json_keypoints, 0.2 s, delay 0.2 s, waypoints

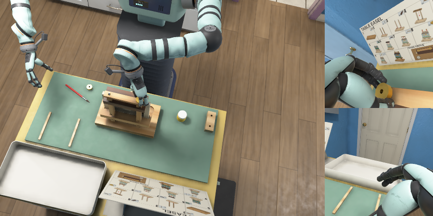R 494 -354 220, 19 59 -79, 98 -15 13, 79, tips 13 -7 104, 20 85 105, 5 85 105. L 542 61 324, 0 0 -100, -69 -72 0, 25, tips 13 -20 105, 20 -57 106, 5 -59 106. Base. Camera 1000 161 1312, -41 -1 -91, -21 97 9
{"right": {"points": [471.0, -424.7, 314.5, 444.8, -346.7, 214.1, 542.2, -361.1, 226.5], "thumb": [12.6, -6.8, 104.4], "index": [20.1, 85.1, 105.2], "middle": [5.4, 84.9, 105.1]}, "left": {"points": [542.3, 61.0, 444.1, 526.6, 45.1, 324.0, 558.1, 77.9, 324.1], "thumb": [12.9, -20.0, 104.5], "index": [20.4, -57.4, 105.6], "middle": [4.9, -58.8, 105.9]}, "base": [0.0, 0.0, 0.000]}

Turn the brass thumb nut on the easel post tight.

{"right": {"points": [471.0, -422.7, 315.0, 444.1, -344.8, 214.3, 542.9, -359.4, 227.0], "thumb": [12.6, -6.8, 104.5], "middle": [5.3, 85.9, 105.0]}, "left": {"points": [543.0, 62.8, 443.5, 529.0, 62.0, 323.6, 555.1, 63.5, 323.4], "thumb": [14.3, -38.4, 98.7], "index": [18.6, -47.2, 102.9], "middle": [4.9, -48.4, 102.0]}, "base": [0.3, -0.4, -0.001]}
